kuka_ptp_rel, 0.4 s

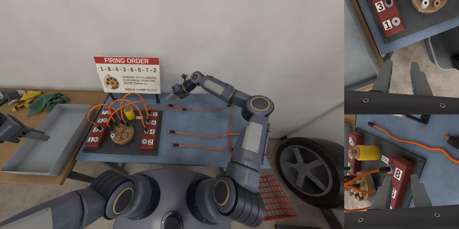R joints 15 67 58 67 -32 59 9, 587 45 158, -2 71 -70, 34 -66 -67, 28. L joints -20 -28 -47 95 -29 88 -57, 218 499 312, 18 -8 -98, -43 -90 0, 28. Torso joints 495. Base. Head 3 53. Camera 47 5 700, 60 3 -80, 5 -100 0

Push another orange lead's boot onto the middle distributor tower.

R: PTP_REL {A1 -3.49, A2 1.93, A3 -8.65, A4 -9.34, A5 8.02, A6 2.81, A7 30.68}
L: PTP_REL {A1 0.00, A2 0.00, A3 0.03, A4 -0.05, A5 0.01, A6 0.06, A7 0.00}
